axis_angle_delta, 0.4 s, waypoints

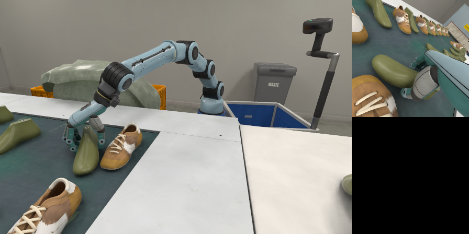R 781 787 17, 0 -1 -100, 93 38 0, 54, tips 18 17 148, 25 89 150, 5 89 149, -15 88 145, -33 85 130. Camera 464 1353 363, 3 -93 -37, -100 -4 2

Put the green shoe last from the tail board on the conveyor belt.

position: 1.9 -2.8 2.2; rotation: 0.03 -0.01 -1.00 13.8; gripper: 3.9; thumb: 0.1 3.2 -0.6; index: -0.1 -1.9 -0.4; middle: 0.0 -1.0 -0.2; ring: 0.0 -0.4 -0.1; little: 0.0 0.0 0.0
